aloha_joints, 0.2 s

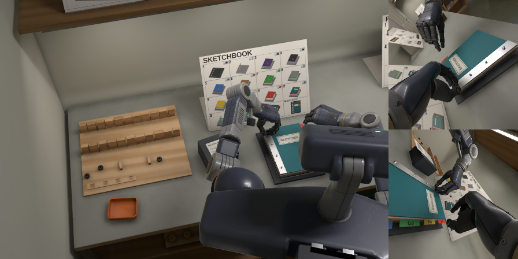R joints 2 48 -19 42 78 -61 -98, 659 27 96, 38 41 -83, 4 89 45, 9, tips 15 30 124, 15 64 126, 6 44 74, -10 40 66, -21 39 60. L joints 17 55 -24 41 55 -82 -75, 626 178 60, 0 0 -100, -32 95 -1, 9, tips 21 -36 123, 24 -61 125, 6 -60 124, -10 -42 57, -21 -41 52. Torso joints 602. Base. Camera -494 141 1422, 61 18 -77, 23 -97 -4
[0.303, 0.952, -0.418, 0.720, 0.962, -1.435, -1.306, 0.10, 0.021, -0.036, 0.123, 0.024, -0.061, 0.125, 0.006, -0.060, 0.124, -0.010, -0.042, 0.057, -0.021, -0.041, 0.052, 0.031, 0.846, -0.331, 0.735, 1.366, -1.058, -1.716, 0.10, 0.015, 0.030, 0.124, 0.015, 0.064, 0.126, 0.006, 0.044, 0.074, -0.010, 0.040, 0.066, -0.021, 0.039, 0.060, 0.602, 0.000, 0.000, 0.000]

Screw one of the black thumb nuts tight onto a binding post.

[0.304, 0.954, -0.419, 0.721, 0.962, -1.438, -1.306, 0.00, 0.020, -0.038, 0.122, 0.023, -0.060, 0.124, 0.006, -0.060, 0.123, -0.009, -0.042, 0.057, -0.021, -0.041, 0.052, 0.031, 0.846, -0.331, 0.736, 1.366, -1.058, -1.716, 0.09, 0.015, 0.030, 0.124, 0.016, 0.064, 0.126, 0.006, 0.044, 0.074, -0.010, 0.040, 0.066, -0.021, 0.039, 0.060, 0.602, 0.000, 0.000, 0.000]
